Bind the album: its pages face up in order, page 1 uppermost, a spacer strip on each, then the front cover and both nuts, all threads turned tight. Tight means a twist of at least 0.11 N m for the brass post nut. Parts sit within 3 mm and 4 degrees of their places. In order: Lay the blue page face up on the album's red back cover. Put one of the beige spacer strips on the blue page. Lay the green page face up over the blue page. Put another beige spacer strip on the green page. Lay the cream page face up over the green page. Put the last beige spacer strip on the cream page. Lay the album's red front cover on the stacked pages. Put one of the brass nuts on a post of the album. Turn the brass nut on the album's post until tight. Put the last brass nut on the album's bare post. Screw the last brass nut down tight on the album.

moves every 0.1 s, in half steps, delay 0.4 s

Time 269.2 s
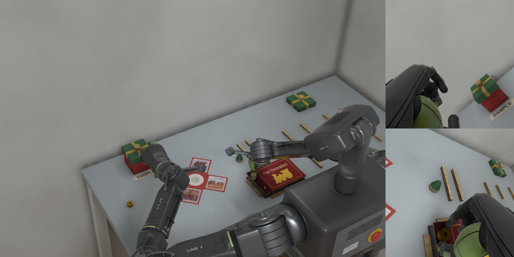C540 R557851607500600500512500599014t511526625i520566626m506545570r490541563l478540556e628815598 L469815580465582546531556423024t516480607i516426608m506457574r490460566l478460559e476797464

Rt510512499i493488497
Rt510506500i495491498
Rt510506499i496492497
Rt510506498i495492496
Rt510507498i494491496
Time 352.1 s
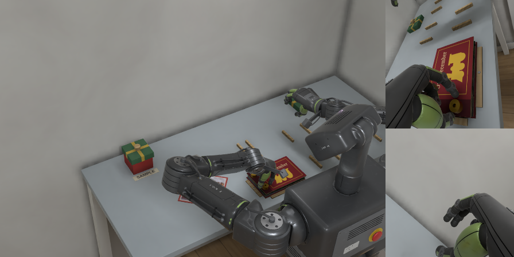C540 R594813654478582553448444564040t514519625i524575625m506575626r490540566l479540559e693783595 L566852591500600500452500412011t508470623i522434624m507455569r490459562l479459556e494779529

Lt498486497i502514497
hold
Lt498486496i503512496
Lt499486496i504512496
Lt499488497
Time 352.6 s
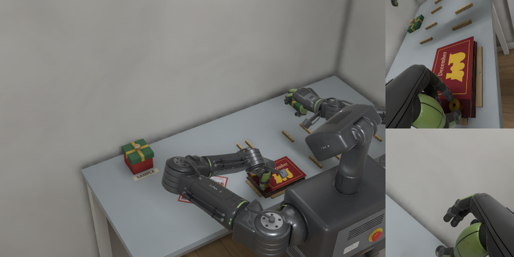C540 R594813654478582553448444564040t514519625i524575625m506575626r490540566l479540559e693783595 L566851591500600501452500412006t515468623i516438624m507455569r490459562l479459556e494778529

Li503508497
Lt500490498i503509497
Lt501490498
Lt502490498i501509497
Lt496504501i504497501
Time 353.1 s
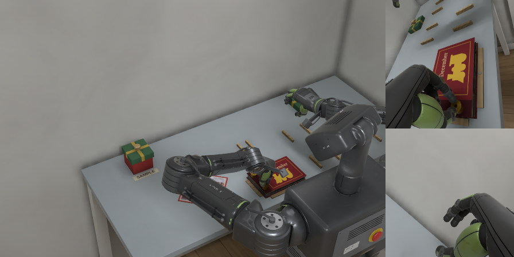C540 R594813654478582553448444564040t514519625i524575625m506575626r490540566l479540559e693783595 L566851591500600501452501412000t509461622i520444623m507455569r490459562l479459556e494778529

Lt494507501i505495501
Lt493509502i505493502
L499504496t497508501i502494501
Lt505508500i496493500
Lt512507500i490493500
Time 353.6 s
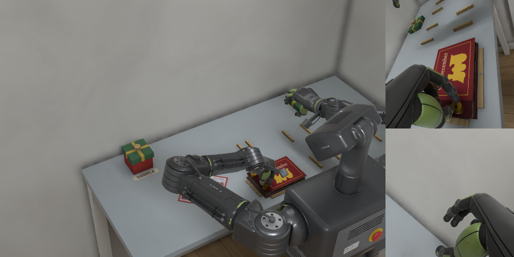C540 R594813654478582553448444564040t514519625i524575625m506575626r490540566l479540559e693783595 L566851591500600501452501412000t504459622i527444623m507455569r490459562l479459556e494778529

Lt514506500i487495500
Lt510501500i491499500
Lt505494499i496506499
Lt502487497i501513497
Lt501484496i502515496
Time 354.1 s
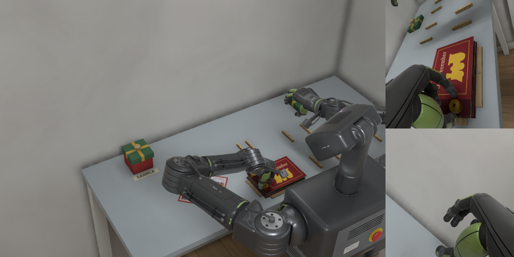C540 R594813654478582553448444564040t514519625i524575625m506575626r490540566l479540559e693783595 L566852591500600500452500412012t512471623i519433624m507455569r490459562l479459556e494779529

Lt498486497
Li502512497
Lt498486496i503512496
Lt498485495i504512496
Lt499484496i504512496
